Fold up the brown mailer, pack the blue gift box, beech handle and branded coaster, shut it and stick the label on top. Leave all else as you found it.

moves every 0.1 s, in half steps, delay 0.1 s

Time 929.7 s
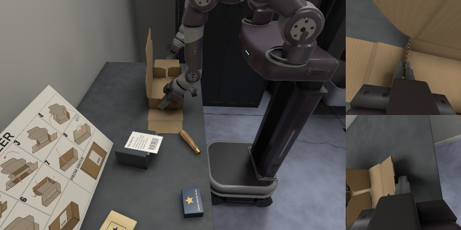C541 R488644530447577464499542591000e537535540 L485647433440580507497489599006e525532427

R500410441 L505510504482500501500
R501416424 L505510502487500499500
R501434419498498499520
R501456419
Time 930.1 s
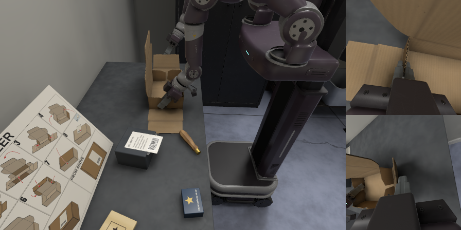C541 R488627519447577465499541591000e538518530 L485647433439580500498499600006e526532431

R501478424498498499535
R501496435
R504508443496500500519
R504518447
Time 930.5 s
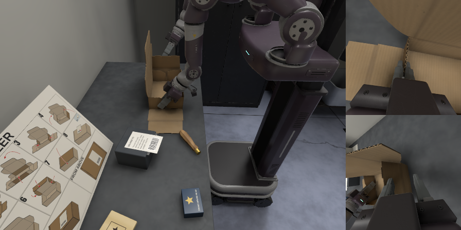C541 R488621501447577464499542591064e538512517 L485647433440580500498499600006e527532431

R504524453494500499494
R502534461491498500500
R502544470491498500494
R504544482
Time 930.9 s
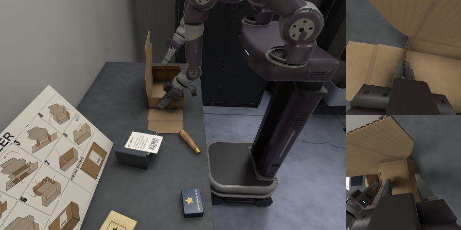C541 R488627493447575460499546589062e536517513 L485647433440580500498499600006e527532431

R504536491502500501500
R503522493517500501497
R501514492530500501489
R501524492539500500500
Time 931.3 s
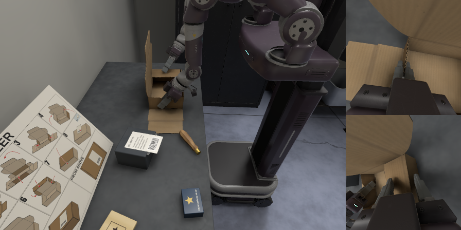C541 R488634491446577465499540592047e534523508 L485647433440580500499499600007e526532431

R501536494544498500493
R501544498542498499500
R503546499536500499495
R502536501525500498496
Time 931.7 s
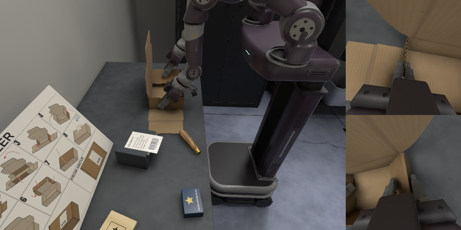C541 R488640490445583491498509600036e536527496 L486647433440580500498499600007e526532431

R503528499514500498500
R501518498507500499500
R501510498503500499490
R501506503503500499490
